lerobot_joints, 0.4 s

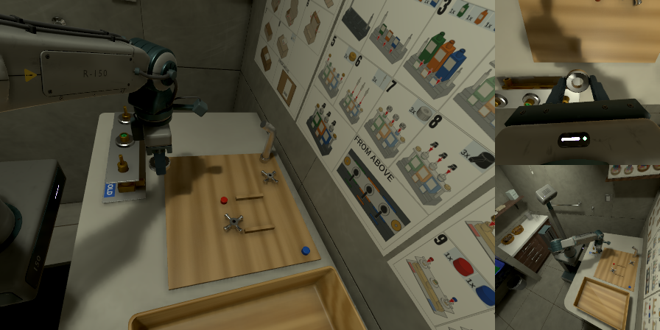R joints -115 -41 -84 120 -44 72 47, 441 38 1012, 1 0 -100, 6 -100 0, 47. Torso joints 479. Base. Camera 447 -379 1432, 33 63 -70, 94 -28 19
{"j1.pos": -115.4, "j2.pos": -41.2, "j3.pos": -83.8, "j4.pos": 119.6, "j5.pos": -43.8, "j6.pos": 71.6, "j7.pos": 46.6, "grip.pos": 43, "t1.pos": 478.7, "forward.pos": 0.0, "left.pos": 0.0, "turn_left.pos": 0.0}

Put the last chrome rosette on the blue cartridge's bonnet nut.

{"j1.pos": -106.0, "j2.pos": -37.3, "j3.pos": -68.0, "j4.pos": 128.5, "j5.pos": -36.1, "j6.pos": 71.1, "j7.pos": 55.5, "grip.pos": 38, "t1.pos": 477.8, "forward.pos": 0.0, "left.pos": 0.0, "turn_left.pos": 0.0}
